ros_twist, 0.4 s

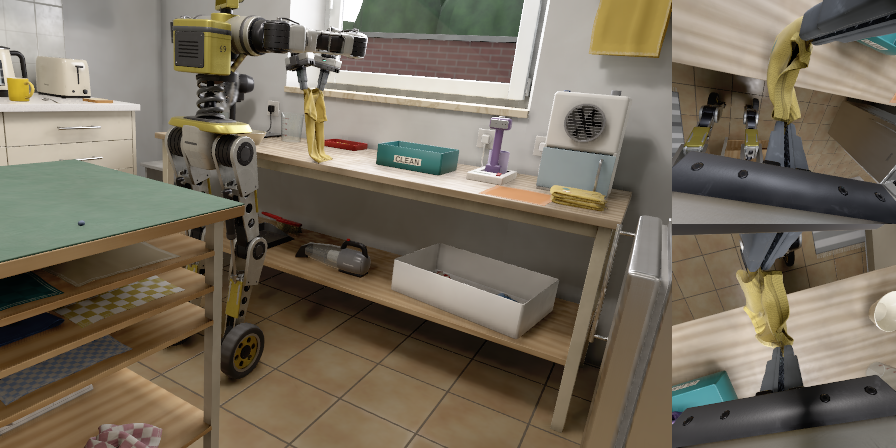R 485 -106 1076, -12 14 -98, 3 99 14, 3. L 371 -102 1076, -3 -30 -95, 2 -95 30, 3. Base. Camera -1304 -1325 1121, 82 50 -28, 54 -84 8

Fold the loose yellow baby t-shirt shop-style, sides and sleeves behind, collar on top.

right_twist: {linear: {x: -0.012, y: -0.098, z: 0.088}, angular: {x: -0.01, y: 0.04, z: -0.01}}
right_gripper: {position: 0.001}
left_twist: {linear: {x: -0.013, y: -0.097, z: 0.086}, angular: {x: 0.00, y: 0.00, z: 0.00}}
left_gripper: {position: 0.000}
cmd_vel: {linear: {x: 0.000, y: 0.000}, angular: {z: 0.000}}
